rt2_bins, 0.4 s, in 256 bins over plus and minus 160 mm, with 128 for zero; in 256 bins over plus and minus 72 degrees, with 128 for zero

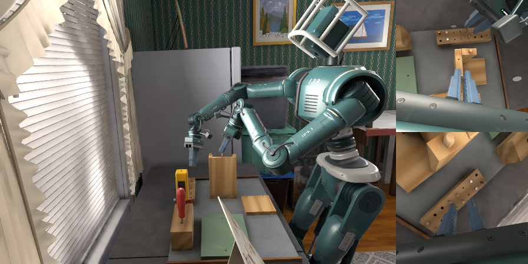R 585 -133 900, 10 35 -93, 43 83 36, 22. L 453 -71 984, 43 -17 -89, -36 -93 1, 6. Base. Camera 555 1122 1351, 0 -97 -23, -100 1 -4

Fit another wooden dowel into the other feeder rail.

0 140 124 105 133 146 76 204 128 128 128 128 128 128 255 128 128 128
